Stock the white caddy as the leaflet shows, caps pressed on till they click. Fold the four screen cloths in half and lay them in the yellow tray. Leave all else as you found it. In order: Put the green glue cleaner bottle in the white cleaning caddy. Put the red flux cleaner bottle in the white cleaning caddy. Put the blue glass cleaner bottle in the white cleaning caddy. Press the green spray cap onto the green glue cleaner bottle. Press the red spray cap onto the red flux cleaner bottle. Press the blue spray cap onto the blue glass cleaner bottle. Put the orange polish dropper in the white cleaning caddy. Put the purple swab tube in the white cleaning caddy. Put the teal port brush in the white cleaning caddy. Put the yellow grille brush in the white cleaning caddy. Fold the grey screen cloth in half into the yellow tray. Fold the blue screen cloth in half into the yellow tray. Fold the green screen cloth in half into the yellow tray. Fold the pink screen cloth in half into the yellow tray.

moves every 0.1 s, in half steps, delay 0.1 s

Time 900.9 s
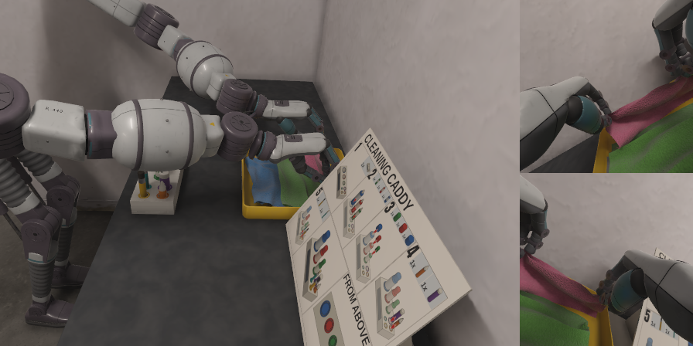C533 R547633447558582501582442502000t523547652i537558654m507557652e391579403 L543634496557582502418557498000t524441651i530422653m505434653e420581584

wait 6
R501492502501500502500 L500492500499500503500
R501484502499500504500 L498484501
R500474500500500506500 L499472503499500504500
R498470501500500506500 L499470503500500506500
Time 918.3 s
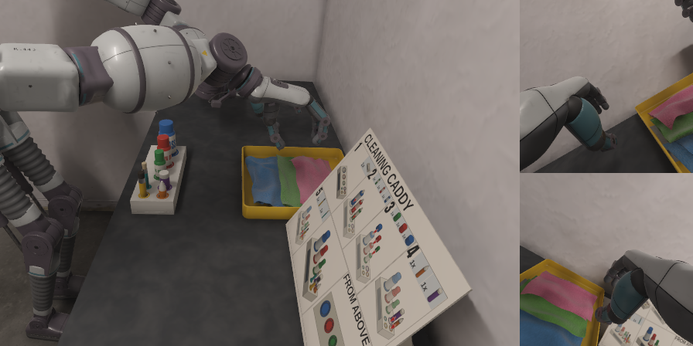C533 R528610451527596500596473502058t521519653i530598655m506598654e401552374 L527629526564577502423564498058t521481653i530403654m506402655e416578624

R532522493499500504500t500509500i500489500m500489500 L526490466500500519500t500491500i500511500m500511500e532478464
R532524495499500504500t500509500i500494500m500494500 L526490464498500520500t500491500i500504500m500506500e530480464
R533524497500500506500t500503500i500494500m500495500 L526490466498500518500t500498500i500504500m500505500e529478462
R533524497500500506500t500503500m500497500 L528488465500500517500t500497500i500503500
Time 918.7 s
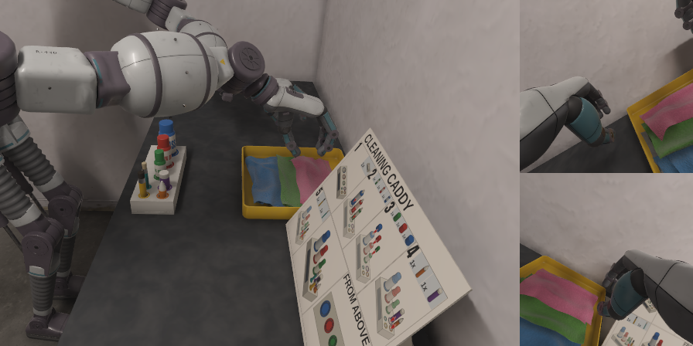C533 R535615450523597500597477502034t521531653i530585655m506585654e406553379 L532628519553585502415553497033t521469653i530415654m506415655e423573616

R532524495499500504500t501506499i500494499 L528490465500500517500t500498499m500502499
R530526494499500504500t500501500i500499500 L528492465498500520500t501489497i500507498m500504498
R528526497499500504500t499500500m500499500 L526496466498500520500t500501500i500499500m500501500
R529526498499500504500t499499500 L529496467500500517500t500496500i500503500m500502500
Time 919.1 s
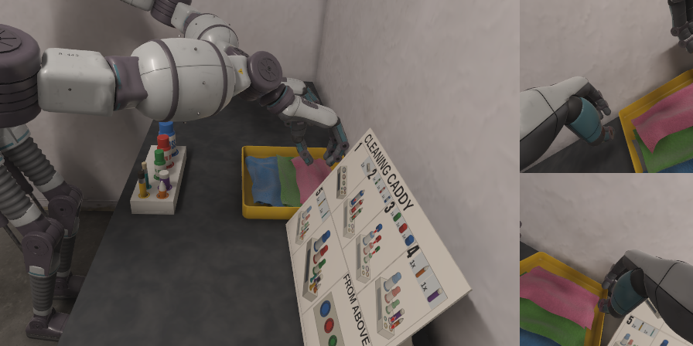C533 R542622449518598500598482503025t522535653i530580654m506582654e412554385 L538626510539592501408539497021t522462652i530421653m506420653e430568604

R527530499500500506500e524500528 L528504469500500517500t501491498i500506499m500503499
R527530497500500506500 L529510473500500517500t500502501i500499501m500499501
R527528499499500504500 L531514474500500517500i500496501
R525532498499500504500 L529522475500500519500m500497501e518486443
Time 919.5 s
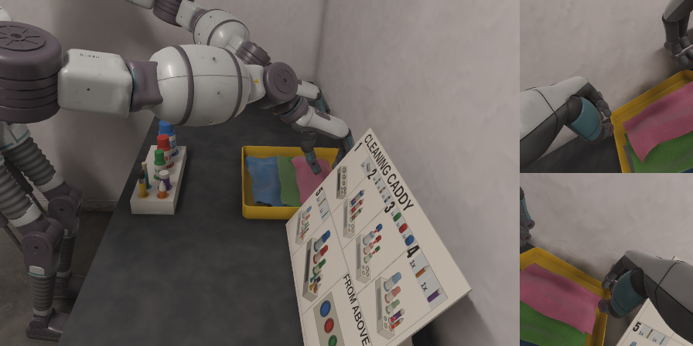C533 R548628448513599500599487503026t521535653i530581655m506582654e417555392 L544627504527596501404527497019t522461652i530422654m506420654e434565593

R525532498499500504500 L530526477500500519500e517486439
R525530498499500504500 L531528479500500517500e512490437
R522526501499500504500 L528526482499500515500
R517524500499500504500 L523522486498500511500
